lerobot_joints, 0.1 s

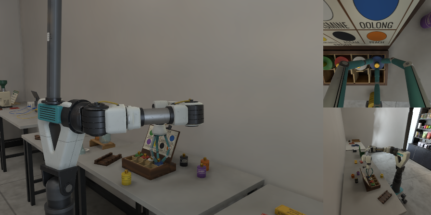R joints 96 42 -96 94 -89 85 3, 542 -141 81, 0 0 -100, -66 -75 0, 28, tips 0 -20 200, 17 10 199, -18 10 199. Torso joints 310. Base. Camera -657 -987 610, 81 56 -16, 57 -82 1
{"j1.pos": 95.7, "j2.pos": 42.3, "j3.pos": -96.2, "j4.pos": 94.0, "j5.pos": -89.0, "j6.pos": 85.0, "j7.pos": 2.8, "grip.pos": 16, "thumb_x.pos": 0.0, "thumb_y.pos": -20.3, "thumb_z.pos": 199.8, "index_x.pos": 17.3, "index_y.pos": 10.2, "index_z.pos": 199.5, "middle_x.pos": -17.5, "middle_y.pos": 10.0, "middle_z.pos": 199.4, "t1.pos": 310.4, "forward.pos": 0.0, "left.pos": 0.0, "turn_left.pos": 0.0}

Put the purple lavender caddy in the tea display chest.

{"j1.pos": 97.6, "j2.pos": 43.0, "j3.pos": -95.5, "j4.pos": 94.3, "j5.pos": -87.5, "j6.pos": 86.9, "j7.pos": 2.3, "grip.pos": 16, "thumb_x.pos": 0.0, "thumb_y.pos": -20.2, "thumb_z.pos": 199.8, "index_x.pos": 17.5, "index_y.pos": 10.1, "index_z.pos": 199.5, "middle_x.pos": -17.4, "middle_y.pos": 9.8, "middle_z.pos": 199.4, "t1.pos": 309.7, "forward.pos": 0.1, "left.pos": -0.1, "turn_left.pos": 0.0}
